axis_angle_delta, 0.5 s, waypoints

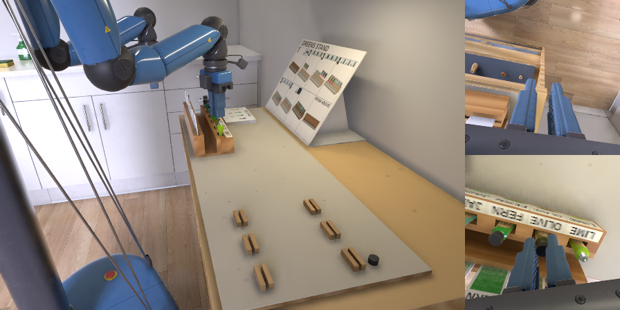R 455 -98 105, 0 0 -100, 8 -100 0, 15. L 404 265 134, 0 -1 -100, 37 93 -1, 19. Base. Camera -3 -861 387, 50 75 -43, 83 -56 -3

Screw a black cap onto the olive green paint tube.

right position: -0.1 0.0 -0.6; rotation: -0.73 -0.67 -0.17 0.1; gripper: 0.0
left position: 0.0 0.0 0.0
base: 0.0 0.0 0.0
